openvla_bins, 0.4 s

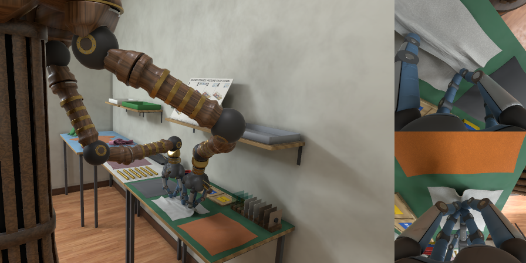R -25 355 1307, -16 93 34, -96 -22 16, 0, tips 0 -8 179, 15 3 177, 2 7 180, -10 1 178. L -133 343 1463, -4 99 16, -85 5 -52, 0, tips 0 11 182, 123 0 175, 0 -8 182, -115 0 177. Base. Camera 627, 5 -98 -17

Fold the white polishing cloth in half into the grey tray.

128 125 128 128 128 128 0 128 128 128 128 128 128 128 128 128 128 128 128 128 116 126 128 128 128 0 128 128 128 125 128 129 128 128 128 128 128 128 128 128 128
